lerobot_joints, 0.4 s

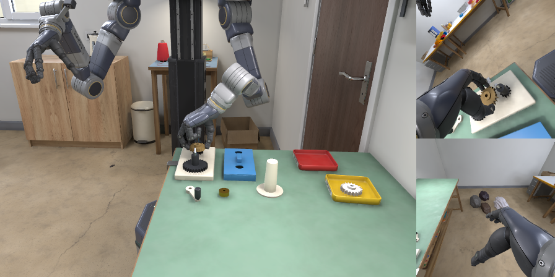R joints 49 37 -25 116 41 -96 36, 498 -276 279, 27 49 -83, 92 -39 7, 96, tips 15 -12 123, 21 106 124, 4 106 125, -13 107 122, -28 104 102. L joints 29 33 -40 83 57 -95 -68, 467 111 64, 0 0 -100, -4 100 0, 41, tips 15 -17 124, 24 -73 125, 6 -73 125, -10 -40 61, -21 -40 55. Torso joints 603. Base. Camera 1362 220 459, -92 -8 -38, -9 100 1
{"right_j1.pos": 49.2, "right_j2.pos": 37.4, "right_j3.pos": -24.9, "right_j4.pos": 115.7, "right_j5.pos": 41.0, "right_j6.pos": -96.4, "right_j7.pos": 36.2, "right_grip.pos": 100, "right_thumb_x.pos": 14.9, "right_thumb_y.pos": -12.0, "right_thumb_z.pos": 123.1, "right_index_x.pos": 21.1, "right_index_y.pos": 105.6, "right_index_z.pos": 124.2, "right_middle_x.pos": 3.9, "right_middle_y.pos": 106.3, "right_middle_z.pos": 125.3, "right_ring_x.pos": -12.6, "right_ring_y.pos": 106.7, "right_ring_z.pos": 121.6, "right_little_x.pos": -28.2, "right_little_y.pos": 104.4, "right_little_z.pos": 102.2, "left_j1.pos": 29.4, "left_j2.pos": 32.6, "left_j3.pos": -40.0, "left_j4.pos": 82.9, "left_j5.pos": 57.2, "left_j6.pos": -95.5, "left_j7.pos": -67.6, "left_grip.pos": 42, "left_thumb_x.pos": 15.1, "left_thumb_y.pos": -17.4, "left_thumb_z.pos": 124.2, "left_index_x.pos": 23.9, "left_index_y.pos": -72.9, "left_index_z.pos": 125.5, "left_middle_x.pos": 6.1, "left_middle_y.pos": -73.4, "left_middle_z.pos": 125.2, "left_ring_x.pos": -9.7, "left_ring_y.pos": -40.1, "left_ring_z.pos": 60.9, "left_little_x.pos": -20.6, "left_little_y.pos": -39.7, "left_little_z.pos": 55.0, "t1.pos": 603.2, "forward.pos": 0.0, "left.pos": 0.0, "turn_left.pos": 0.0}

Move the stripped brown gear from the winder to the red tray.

{"right_j1.pos": 49.2, "right_j2.pos": 37.4, "right_j3.pos": -24.9, "right_j4.pos": 115.7, "right_j5.pos": 41.0, "right_j6.pos": -96.4, "right_j7.pos": 36.3, "right_grip.pos": 100, "right_thumb_x.pos": 14.9, "right_thumb_y.pos": -12.0, "right_thumb_z.pos": 123.1, "right_index_x.pos": 21.1, "right_index_y.pos": 105.6, "right_index_z.pos": 124.3, "right_middle_x.pos": 3.9, "right_middle_y.pos": 106.3, "right_middle_z.pos": 125.3, "right_ring_x.pos": -12.6, "right_ring_y.pos": 106.7, "right_ring_z.pos": 121.6, "right_little_x.pos": -28.2, "right_little_y.pos": 104.3, "right_little_z.pos": 102.2, "left_j1.pos": 34.4, "left_j2.pos": 35.9, "left_j3.pos": -36.9, "left_j4.pos": 91.1, "left_j5.pos": 60.0, "left_j6.pos": -102.5, "left_j7.pos": -57.7, "left_grip.pos": 27, "left_thumb_x.pos": 16.0, "left_thumb_y.pos": -30.4, "left_thumb_z.pos": 122.2, "left_index_x.pos": 22.9, "left_index_y.pos": -66.9, "left_index_z.pos": 124.4, "left_middle_x.pos": 6.1, "left_middle_y.pos": -67.4, "left_middle_z.pos": 123.2, "left_ring_x.pos": -9.7, "left_ring_y.pos": -40.6, "left_ring_z.pos": 57.5, "left_little_x.pos": -21.0, "left_little_y.pos": -40.5, "left_little_z.pos": 51.7, "t1.pos": 603.0, "forward.pos": -0.1, "left.pos": 0.0, "turn_left.pos": 0.0}
